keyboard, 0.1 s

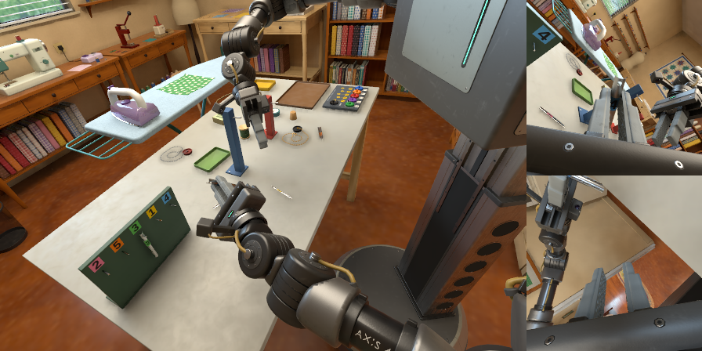R -42 354 543, 24 56 -79, -6 82 57, 22. L -139 376 421, -50 -2 87, 62 -70 34, 11. Base. Camera 597, -7 65 76, 99 11 0

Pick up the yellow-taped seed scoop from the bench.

R> d5 f10 i3 e2 l1 L> a8 f11 s1 k2 q2 j2 x11
